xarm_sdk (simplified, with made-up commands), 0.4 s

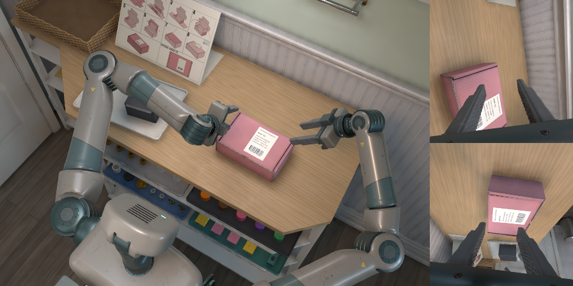R 686 -132 1053, 0 64 -77, -100 1 0, 60. L 618 87 1049, 74 0 -67, 67 -1 74, 60. Base. Camera -110 -291 2224, 45 27 -85, 54 -84 2
right.set_servo_cartesian([686.0, -132.1, 1053.4, 179.8, 39.8, -90.7])
right.set_gripper_position(396)
left.set_servo_cartesian([617.9, 86.8, 1049.2, 132.2, -0.3, 89.6])
left.set_gripper_position(399)
base.move(0.0, 0.0, 0.0)

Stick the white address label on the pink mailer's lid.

finish()
